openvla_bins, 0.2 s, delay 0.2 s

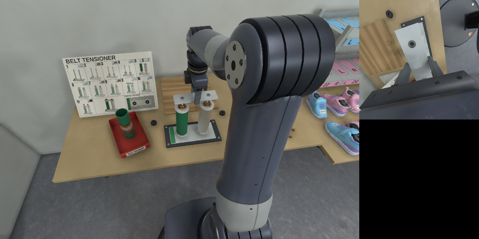R 61 -90 683, 0 63 78, 16 77 -62, 48. Base. Head -8 51. Camera 729, 0 -63 -78

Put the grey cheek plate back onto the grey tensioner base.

128 130 131 128 128 128 83 128 128 128 128 128
